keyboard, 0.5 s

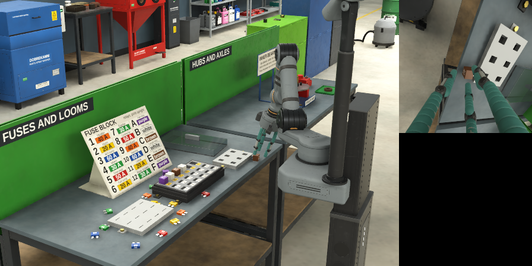R 285 1006 2466, -26 96 14, -83 -14 -54, 45. Base. Camera 1875, 0 35 94, 100 0 0

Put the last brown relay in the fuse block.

> d2 f22 w3 q3
